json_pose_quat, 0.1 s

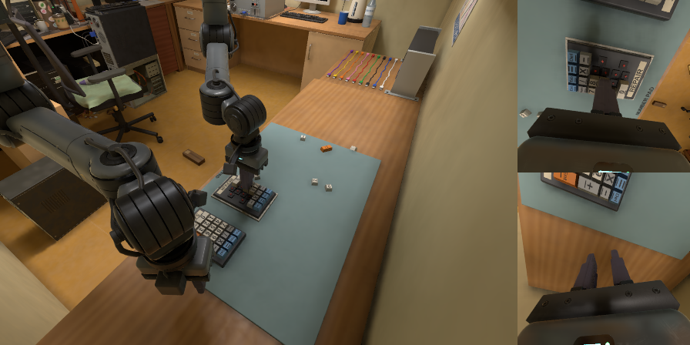R 348 -270 100, 0 0 -100, 87 49 0, 28. L 280 13 57, 0 0 -100, -100 0 0, 0. Base. Camera 526 -348 537, -35 61 -71, 85 52 2
{"right": {"position": [0.348, -0.270, 0.100], "rotation": [0.002, -0.503, -0.864, -0.002], "gripper": 0.028}, "left": {"position": [0.280, 0.013, 0.057], "rotation": [0.001, -0.708, 0.706, 0.002], "gripper": 0.000}, "base": [0.000, 0.000, 0.000]}

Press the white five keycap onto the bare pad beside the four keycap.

{"left": {"position": [0.280, 0.013, 0.054]}}
